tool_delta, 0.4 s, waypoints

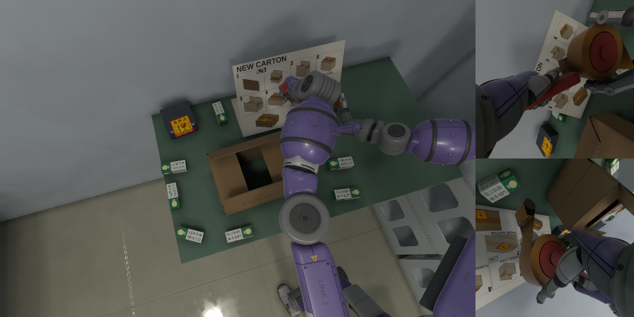R 278 715 448, -39 0 92, -75 58 -32, 96, tips 17 -13 123, 22 114 118, 5 109 125, -12 109 120. L 144 696 436, -37 92 -8, -16 -15 -98, 0, tips 62 -98 79, 22 -50 84, 5 -46 75, -12 -48 71. Base. Camera 987, 0 94 35, 100 0 0

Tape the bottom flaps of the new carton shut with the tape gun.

R502500500500500500500t501485491i500517487m499512491r500513491 L500501498501501501500t503502500i500502495m500500494r500500495 B500500500
